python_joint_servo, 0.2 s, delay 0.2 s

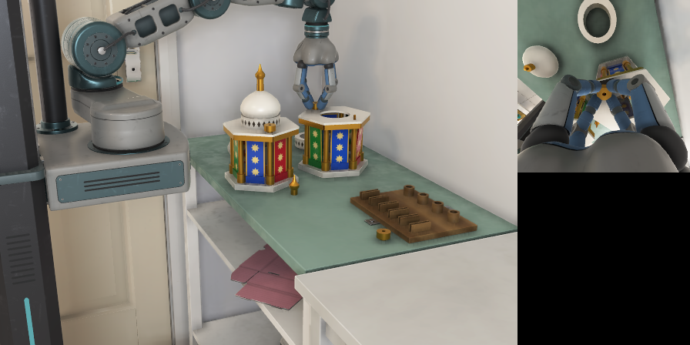R joints -100 94 62 37 0 82 80, 566 215 915, 0 0 -100, 27 -96 0, 19, tips 0 -19 157, 20 0 157, 0 20 157, -18 0 157. Torso joints 581. Base. Camera -173 -1286 1304, 34 88 -33, 93 -37 -1
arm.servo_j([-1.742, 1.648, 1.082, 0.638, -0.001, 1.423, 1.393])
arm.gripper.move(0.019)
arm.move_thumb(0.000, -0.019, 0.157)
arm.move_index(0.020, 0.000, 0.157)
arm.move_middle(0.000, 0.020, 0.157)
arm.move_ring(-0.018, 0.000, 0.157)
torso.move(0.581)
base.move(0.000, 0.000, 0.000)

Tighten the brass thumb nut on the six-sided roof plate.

arm.servo_j([-1.742, 1.649, 1.083, 0.639, 0.000, 1.422, 1.389])
arm.gripper.move(0.021)
arm.move_thumb(0.000, -0.021, 0.157)
arm.move_index(0.022, 0.000, 0.157)
arm.move_middle(0.000, 0.022, 0.157)
arm.move_ring(-0.021, 0.000, 0.157)
